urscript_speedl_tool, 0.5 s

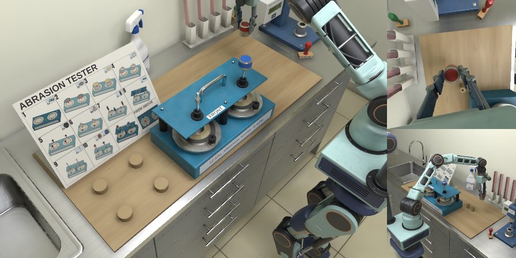R 210 814 1215, 9 99 12, 81 0 -59, 43. Base. Camera 1002, 1 76 65, 100 -1 0

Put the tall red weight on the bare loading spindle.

speedl(in_tool([-0.206, 0.055, -0.102, 0.00, 0.00, 0.00]), a=5)
rq_move(194)
set_base([0.000, 0.000, 0.000])
